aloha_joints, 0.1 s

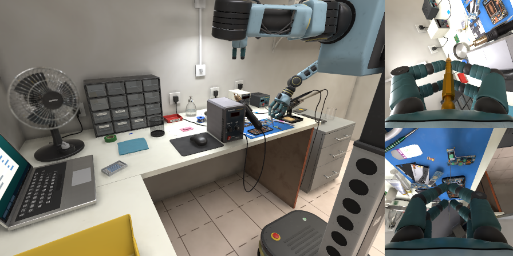R joints 75 40 -120 96 96 -23 -128, 426 -70 827, 7 54 -84, -99 12 0, 0, tips 19 -8 130, 19 7 131, -19 9 131, -19 -8 131. L joints 83 84 -71 135 -93 57 -164, 459 199 1170, 55 -42 -72, -57 44 -69, 4, tips 19 10 109, 19 -11 109, -19 -6 108, -19 6 108. Torso joints 785. Base. Camera -331 857 1214, 82 -42 -39, -46 -89 -2
[1.450, 1.472, -1.232, 2.353, -1.625, 0.989, -2.856, 0.04, 0.019, 0.010, 0.109, 0.019, -0.011, 0.109, -0.019, -0.006, 0.108, -0.019, 0.006, 0.108, 1.316, 0.699, -2.092, 1.673, 1.671, -0.409, -2.230, 0.00, 0.019, -0.008, 0.130, 0.019, 0.007, 0.131, -0.019, 0.009, 0.131, -0.019, -0.008, 0.131, 0.785, 0.000, 0.000, 0.000]

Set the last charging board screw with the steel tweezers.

[1.451, 1.472, -1.232, 2.353, -1.625, 0.989, -2.856, 0.00, 0.019, 0.005, 0.106, 0.021, -0.003, 0.103, -0.019, 0.000, 0.103, -0.019, 0.000, 0.103, 1.315, 0.696, -2.092, 1.670, 1.672, -0.409, -2.230, 0.00, 0.019, -0.007, 0.130, 0.019, 0.006, 0.131, -0.019, 0.007, 0.130, -0.019, -0.006, 0.130, 0.785, 0.000, 0.000, 0.000]
